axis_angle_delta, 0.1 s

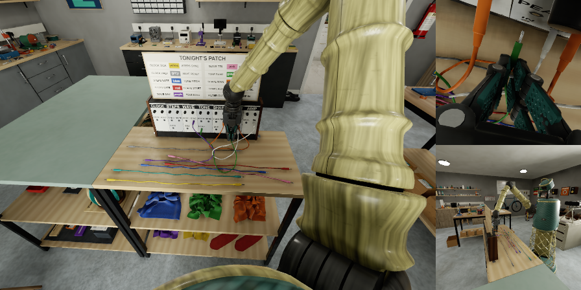R 647 -529 81, 5 -4 -100, -64 -77 0, 8. Base. Head -37 40. Camera 119 -52 622, 61 -46 -65, -60 -80 0

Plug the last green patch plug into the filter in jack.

position: 0.1 -0.1 -0.7; rotation: -0.70 -0.70 -0.12 0.5; gripper: 0.5
base: 0.0 0.0 0.0
